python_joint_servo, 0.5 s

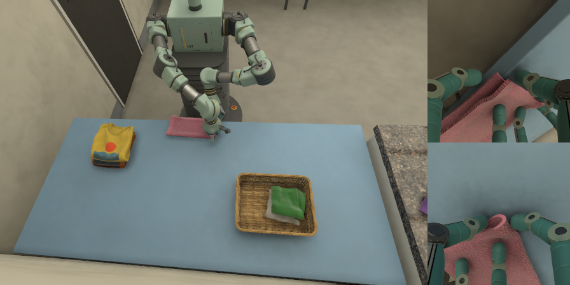R joints 98 -15 -123 49 -83 86 -93, 547 107 817, -5 -1 -100, 55 -83 -3, 33, tips 0 -23 147, 21 12 146, -22 13 146. L joints 92 23 -113 131 -164 108 156, 448 103 810, 50 10 -86, 18 96 22, 47, tips 0 29 147, 27 -15 147, -30 -16 147. Torso joints 280. Base. Camera 1166 229 1835, -49 -10 -87, -8 99 -7
right.servo_j([1.707, -0.256, -2.139, 0.859, -1.444, 1.492, -1.623])
right.gripper.move(0.033)
right.move_thumb(0.000, -0.023, 0.147)
right.move_index(0.021, 0.012, 0.146)
right.move_middle(-0.022, 0.013, 0.146)
left.servo_j([1.613, 0.405, -1.976, 2.289, -2.862, 1.887, 2.717])
left.gripper.move(0.047)
left.move_thumb(0.000, 0.029, 0.147)
left.move_index(0.027, -0.015, 0.147)
left.move_middle(-0.030, -0.016, 0.147)
torso.move(0.280)
base.move(0.000, 0.000, 0.000)

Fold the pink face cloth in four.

right.servo_j([1.712, -0.240, -2.131, 0.915, -1.449, 1.461, -1.577])
right.gripper.move(0.018)
right.move_thumb(0.000, -0.014, 0.147)
right.move_index(0.014, 0.008, 0.147)
right.move_middle(-0.017, 0.010, 0.147)
left.servo_j([1.618, 0.406, -1.973, 2.299, -2.859, 1.893, 2.718])
left.gripper.move(0.030)
left.move_thumb(0.000, 0.020, 0.147)
left.move_index(0.019, -0.011, 0.147)
left.move_middle(-0.022, -0.013, 0.147)
